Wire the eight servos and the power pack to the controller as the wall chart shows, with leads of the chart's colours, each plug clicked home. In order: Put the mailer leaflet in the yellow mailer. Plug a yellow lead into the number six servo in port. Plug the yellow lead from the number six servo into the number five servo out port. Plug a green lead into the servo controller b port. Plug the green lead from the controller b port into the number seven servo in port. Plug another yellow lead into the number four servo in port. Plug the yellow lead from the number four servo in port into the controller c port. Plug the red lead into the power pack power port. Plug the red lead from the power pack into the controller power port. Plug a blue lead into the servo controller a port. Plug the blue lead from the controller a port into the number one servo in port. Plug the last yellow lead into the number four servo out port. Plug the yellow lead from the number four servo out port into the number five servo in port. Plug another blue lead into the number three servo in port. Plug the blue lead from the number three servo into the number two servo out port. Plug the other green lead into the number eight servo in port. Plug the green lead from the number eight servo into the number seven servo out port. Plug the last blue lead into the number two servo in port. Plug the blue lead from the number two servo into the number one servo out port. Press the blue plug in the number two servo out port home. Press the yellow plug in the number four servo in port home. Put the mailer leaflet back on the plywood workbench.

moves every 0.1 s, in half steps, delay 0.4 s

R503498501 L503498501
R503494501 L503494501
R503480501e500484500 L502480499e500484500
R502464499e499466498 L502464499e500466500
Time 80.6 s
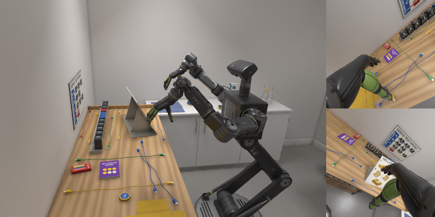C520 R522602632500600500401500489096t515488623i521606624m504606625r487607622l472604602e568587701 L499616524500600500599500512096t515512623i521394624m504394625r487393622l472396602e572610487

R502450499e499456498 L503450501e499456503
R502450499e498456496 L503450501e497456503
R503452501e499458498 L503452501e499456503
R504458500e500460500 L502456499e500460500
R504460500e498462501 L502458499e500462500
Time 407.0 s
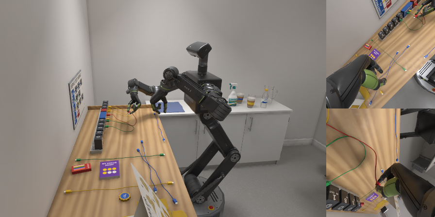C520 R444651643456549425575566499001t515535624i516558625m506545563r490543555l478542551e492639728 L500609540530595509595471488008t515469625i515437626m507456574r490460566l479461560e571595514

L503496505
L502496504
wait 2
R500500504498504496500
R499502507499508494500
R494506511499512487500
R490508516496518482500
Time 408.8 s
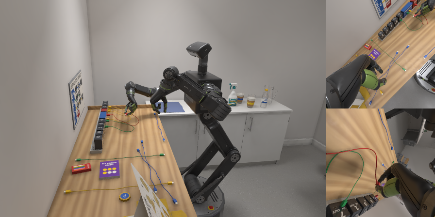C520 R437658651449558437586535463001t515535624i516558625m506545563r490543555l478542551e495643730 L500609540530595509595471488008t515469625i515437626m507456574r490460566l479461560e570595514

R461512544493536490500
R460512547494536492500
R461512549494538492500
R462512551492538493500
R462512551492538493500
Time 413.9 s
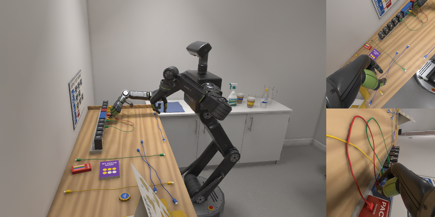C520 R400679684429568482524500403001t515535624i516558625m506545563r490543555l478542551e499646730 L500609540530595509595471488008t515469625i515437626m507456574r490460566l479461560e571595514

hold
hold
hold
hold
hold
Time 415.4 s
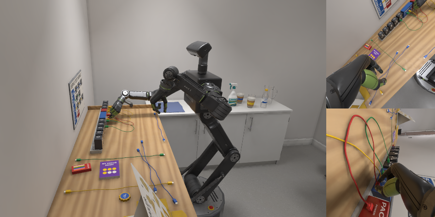C520 R399679684429569482524500403001t516535624i516558625m506545563r490543555l478542551e498646730 L500609540530595509595471488008t515469625i515437626m507456574r490460566l479461560e571595514

R484500503
R482500504
R482500504
R483500506501502502500t501525489
hold
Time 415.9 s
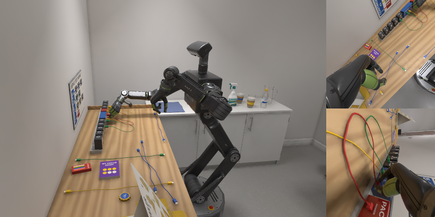C520 R398680684430569482525500403001t517535624i516558625m506545563r490543555l478542551e496644727 L501609540530595509595472488008t515469625i515437626m507456574r490460566l479461560e571595514

hold
R481498502499504503500
R478496499499506503500
R475496498
R478500499500504500500t500522491
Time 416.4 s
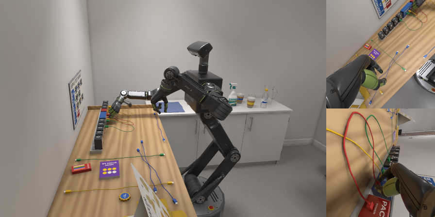C520 R398680684430569482526500403000t518536624i516559625m506545563r490543555l478542551e495644727 L501609540530595509595472488008t515469625i515437626m507456574r490460566l479461560e571595514

hold
R483500501499502503500
R490500502499500503500 L495500503
R501500502
R505500502501500502500
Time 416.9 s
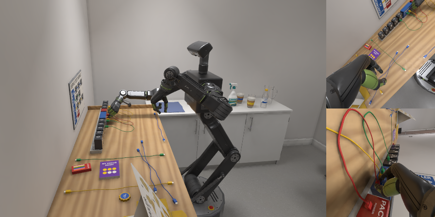C520 R396679683430570483524500403000t520538623i516560626m506545563r490543555l478542551e494643725 L501609540529595509595472488008t515469625i515437626m507456574r490460566l479461560e571595514

R507500501
R507498501
hold
R500498500t501524490
R496498500
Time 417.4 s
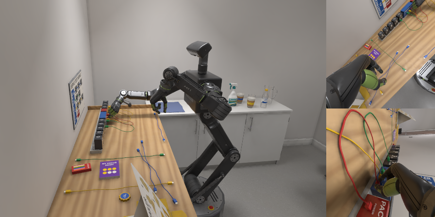C520 R397679683430569483525501403000t519537624i516559625m506545563r490543555l478542551e495644727 L500609540530595509595471488008t515469625i515437626m507456574r490460566l479461560e571595514

hold
hold
hold
Rt500518493i504480492 L495506509497502503500t500504500i500496500
Rt500506498i501493498 L491516518494504507500
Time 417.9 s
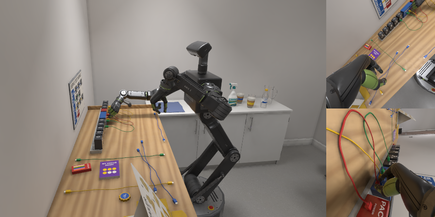C520 R397679683430569483524501403000t519537624i516559625m506545563r490543555l478542551e495644727 L501609540530595509595471488008t515469625i515437626m507456574r490460566l479461560e571595514

R501494502t500499500i500501500 L481534531492508512500
R503488503t499497500i498503500 L474550543491512519500
R510472502 L465562554489516525500
R518454505498500501500 L462568560488518527500
R529442511496498502500t499498500m500500502r500499502l500499501 L461570564489520529500
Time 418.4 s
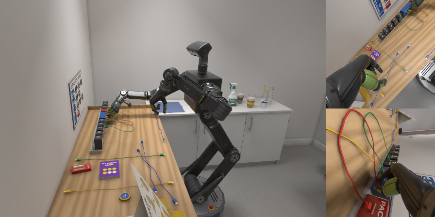C520 R397679683430569483524501403001t520536624i516560626m506545563r490543555l478542551e495644726 L499612542526596506596474487012t515473625i515434626m507456574r490460566l479461560e571595514

R540432519493498503500t498498501m500500504r500496504l500498505 L464570565489522529500
R550430532487496506500t497498501m500500505r500499505l500499504 L466568564489522529500
R559432546482494508500m500497506r500499503l501498504 L465566562491524528500
R566436553476494511500t498499500m500498505r500501505l501499504 L468562559492526526500
R570440556473494513500m500499504l501499504 L471558557492526526500
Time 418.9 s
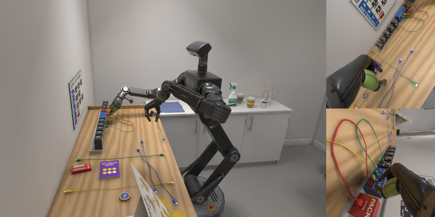C520 R402667685429567480525498403006t518533624i515563626m506545565r490542557l478540552e499644734 L486632558502600492596496471013t515473625i515434626m507456574r490460566l479461560e571600514

R572440555473496513500l500501503 L478550552493524523500
R574440554475496512500m500500502r500500502l500500501 L483542543496522520500
R576440551476496511500m500500502l500500501 L487530528498516514500
R576440546479498512500r500499501 L492518517500510509500
R577438542481500511500m500501501r500499501 L499506507500504504500
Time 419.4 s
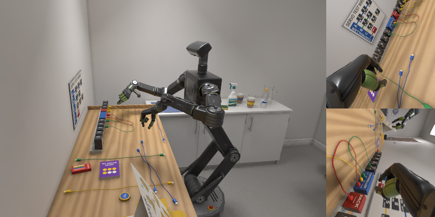C520 R419649698423554465530482406007t515531624i515563626m507543572r490541564l479539559e516647750 L477648573477596487586514450013t515473625i515434626m507456574r490460566l479461560e564607515

R578436541483500510500e566506524 L501500502
R579436538484502508500
R580436535485504507500
R579436532487506506500
R578438530489506505500
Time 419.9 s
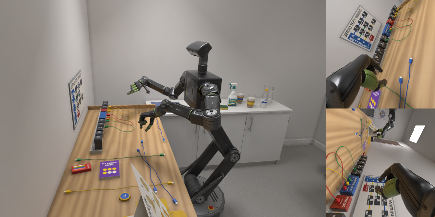C520 R437634710419540456533469411007t515531624i515563626m507543574r490540566l478539560e531650757 L474653577469594488580519443013t515473625i515434626m507456574r490460566l479461560e562610515

R573444528491504504500
R563450526491504504500
R546464518493504503500e527506496
R527478512e517502499
Re506500499
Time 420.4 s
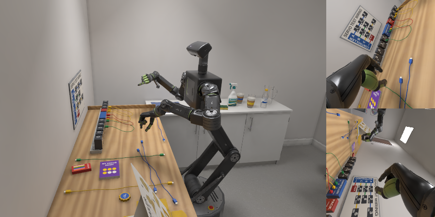C520 R460616719415529456531461413007t515531624i515563626m507543574r490540566l479539560e549653759 L474653577469594488580519443013t515473625i515434626m507456574r490460566l479461560e562610516

R503496501498500501500
hold
hold
hold
hold
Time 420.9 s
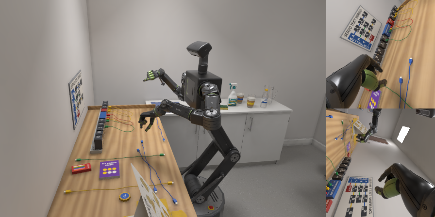C520 R467611722414527457530458414007t515531624i515563626m507543574r490540566l479539560e553654758 L474653577469594488580519443013t515473625i515434626m507456574r490460566l479461560e562610516

L501500497
L500500496
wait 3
R502498499 B500500496
B500499487
B501497473
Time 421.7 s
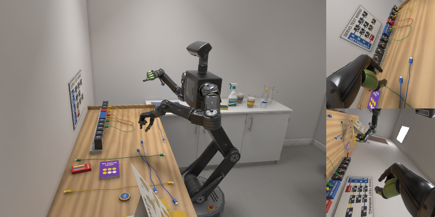C520 R467611722414526457530458414007t515531624i515563626m507543574r490540566l479539560e553654758 L474653577469594488580519443013t515473625i515434626m507456574r490460566l479461560e563610515

B501495458
B501494446
B501493437
B502492430
B502492426
B501492426
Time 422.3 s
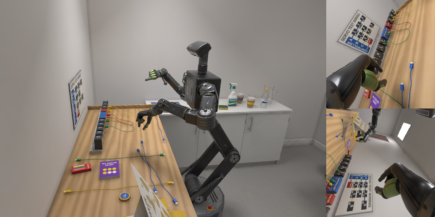C520 R472611730411526463524458412007t515531624i515563626m507543574r490540566l479539560e561654760 L469653585468594491575519437013t515473625i515434626m507456574r490460566l479461560e552610518

B501493430
B501493435
B501494444
B501495455
B501497468
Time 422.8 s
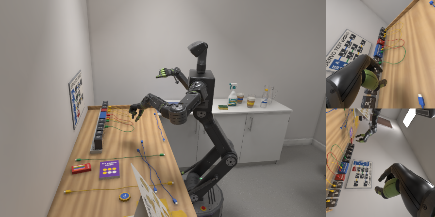C520 R498611761404526490498458409007t515531624i515563626m507543574r490540566l479539560e594654764 L454653623467594500555519419013t515473625i515434626m507456574r490460566l479461560e512610536

B500498483
B500499491
B501499487
B503498473
B504496458
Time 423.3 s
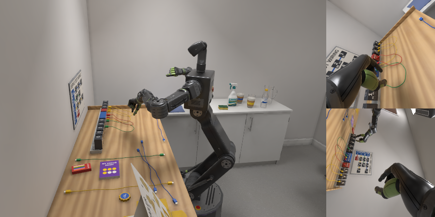C520 R518611776404526506483458411007t515531624i515563626m507543574r490540566l479539560e611654762 L450653647467594505540519410013t515473625i515434626m507456574r490460566l479461560e495610549

B504495445
B505495436
B506494430
B506494426
B505494426
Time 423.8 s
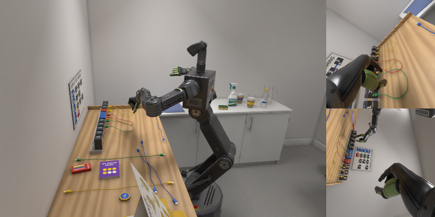C520 R529611781405526516474458413007t515531624i515563626m507543574r490540566l479539560e622654759 L449653660468594509531519407013t515473625i515434626m507456574r490460566l479461560e482610561

B505494430
B505494437
B504495446
B503496458
B502498472
